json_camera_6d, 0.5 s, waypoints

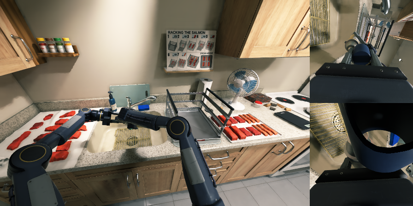R -139 160 785, 14 41 90, -2 -91 42, 53. L -229 105 723, 93 14 35, 27 -90 -35, 49. Base. Head -8 32. Camera 808, 0 -85 -53
{"right": {"position": [-0.139, 0.160, 0.785], "rotation": [-0.990, 0.076, 0.120, -0.019, -0.908, 0.418], "gripper": 0.053}, "left": {"position": [-0.229, 0.105, 0.723], "rotation": [-0.265, -0.416, 0.870, 0.266, -0.899, -0.348], "gripper": 0.049}, "base": [0.000, 0.000, 0.000], "head": [-0.139, 0.560]}

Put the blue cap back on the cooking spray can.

{"right": {"position": [-0.145, 0.158, 0.781], "rotation": [-0.991, 0.072, 0.112, -0.019, -0.908, 0.418], "gripper": 0.043}, "left": {"position": [-0.244, 0.103, 0.716], "rotation": [-0.258, -0.415, 0.873, 0.257, -0.900, -0.352], "gripper": 0.040}, "base": [0.000, 0.000, 0.000], "head": [-0.139, 0.560]}
